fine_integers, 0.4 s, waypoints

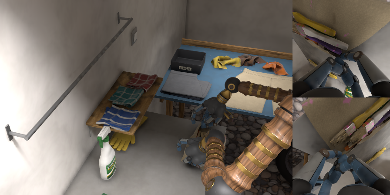R 489 -290 935, 46 24 -86, 86 13 50, 32, tips 0 -10 175, -25 0 113, 0 42 179, 14 0 152. L 499 -27 934, 43 -31 -85, -77 36 -52, 51, tips 0 11 176, -25 0 113, 0 -60 179, 15 0 152. Base. Camera 279 1205 2206, 27 -76 -59, -95 -32 -1
48897,-28980,93503,17999,21947,7241,3186,0,-963,17460,-2535,-2,11343,-23,4182,17899,1448,-12,15176,49925,-2652,93409,-14848,24093,-7484,5064,0,1052,17554,-2533,2,11310,13,-5972,17852,1474,-6,15174,0,0,0

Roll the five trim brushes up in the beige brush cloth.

49988,-28921,93881,18001,21948,7234,3161,0,-923,17497,-2597,-3,11364,-22,4194,17894,1680,-12,14985,51346,-3204,94021,-14852,24088,-7501,5046,0,1022,17495,-2629,2,11339,13,-5924,17831,1748,-6,14981,4,0,0
